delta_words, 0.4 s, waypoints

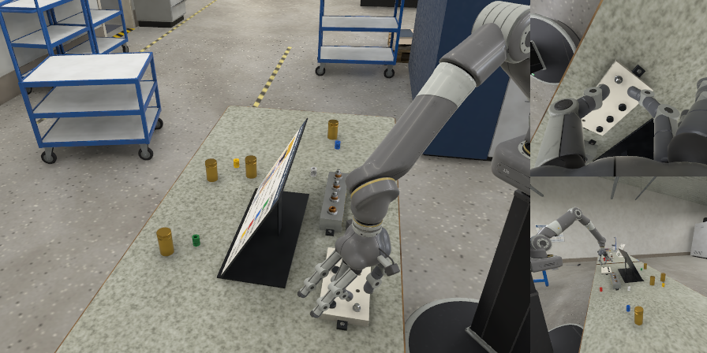R 197 770 735, 0 100 0, -92 0 -38, 30, tips 0 -28 175, 30 124 157, 0 26 178, -30 125 157. Base. Camera 854, -1 54 84, 100 2 0

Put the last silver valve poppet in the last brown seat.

R left 1 down 40 near 2 tipaway 0 open 1t500500500i500499501m500500500r500499501 B500500500
